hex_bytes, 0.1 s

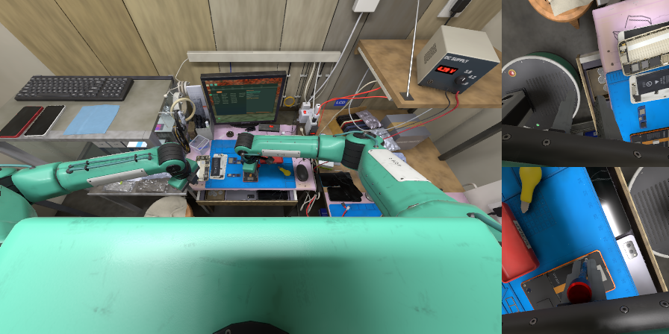R 27 701 373, 22 97 -3, -25 3 -97, 6. L -237 631 274, 0 100 0, 41 0 91, 26. Base. Head 0 60. Camera 766, 0 87 50, 100 0 0

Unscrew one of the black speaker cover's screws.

8018088008B47FA55AFFE800800800800800800C3A800800800800800
